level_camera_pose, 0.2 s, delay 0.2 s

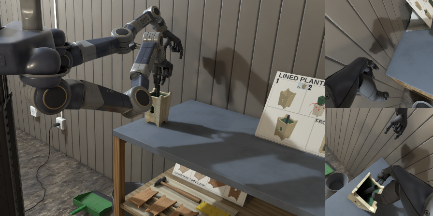R 2 388 1387, 0 100 4, 38 -3 93, 30, tips 16 24 124, 24 70 125, 6 69 125, -10 42 59, -22 41 54. L 69 323 1683, 1 100 -8, -98 -1 -21, 47, tips 15 -4 125, 15 -90 126, 6 -44 74, -10 -40 66, -22 -40 59. Base. Camera 577, 2 34 94, 100 -5 0
R501597597500600504538497593030t500500500i500500500m500500500r500500500l500500500 L517581671501600492402499479047t500500500i500500500m500500500r500500500l500500500 B500500500

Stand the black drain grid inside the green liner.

R495585591500600504538497593032t499499500i500501500m500501500r500499505l500499504 L517581671501600492402499479048i500499500l501500499
